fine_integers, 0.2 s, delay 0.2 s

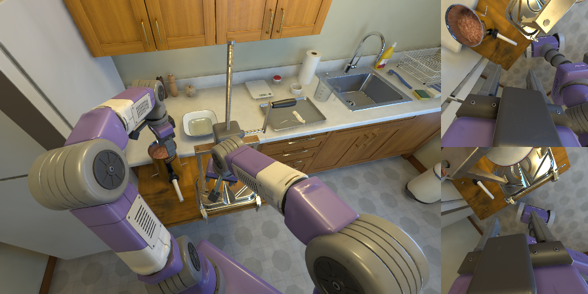R 309 217 378, 14 22 -97, 42 -90 -14, 68. L 299 433 423, -2 -3 -100, -31 -95 4, 56. Camera 34 40 966, 53 33 -78, 53 -85 0
30866,21675,37835,-28803,-6125,-2663,6772,29875,43330,42272,30680,-4819,-260,5618

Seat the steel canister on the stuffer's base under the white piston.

29916,27848,29935,-27636,-7908,-3469,6073,31928,48027,34857,30384,-6231,-132,4721
